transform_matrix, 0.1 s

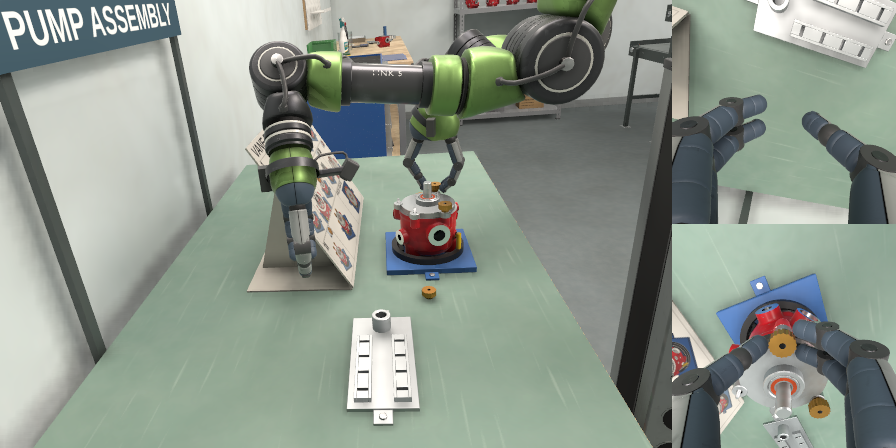R 346 37 977, -1 0 -100, -100 9 1, 22, tips 0 -22 145, 12 16 147, -12 17 146. L 496 398 1003, 0 0 -100, -36 93 0, 30, tips 0 24 145, 12 -23 147, -12 -23 146. Base. Camera 280 959 1319, 26 -87 -41, -97 -24 -9
right matrix: -0.095 -0.995 -0.011 0.346 -0.996 0.095 -0.003 0.037 0.004 0.010 -1.000 0.977; gripper: 0.022; thumb: 0.000 -0.022 0.145; index: 0.012 0.016 0.147; middle: -0.012 0.017 0.146
left matrix: -0.931 -0.364 -0.001 0.496 -0.364 0.931 0.003 0.398 0.000 0.003 -1.000 1.003; gripper: 0.030; thumb: 0.000 0.024 0.145; index: 0.012 -0.023 0.147; middle: -0.012 -0.023 0.146
base: 0.000 0.000 0.000

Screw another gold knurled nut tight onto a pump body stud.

right matrix: 0.471 -0.882 0.002 0.347 -0.882 -0.471 -0.003 0.037 0.004 -0.001 -1.000 0.978; gripper: 0.017; thumb: 0.000 -0.018 0.146; index: 0.012 0.014 0.147; middle: -0.012 0.018 0.147
left matrix: -0.931 -0.364 -0.001 0.496 -0.364 0.931 0.003 0.398 0.000 0.004 -1.000 1.003
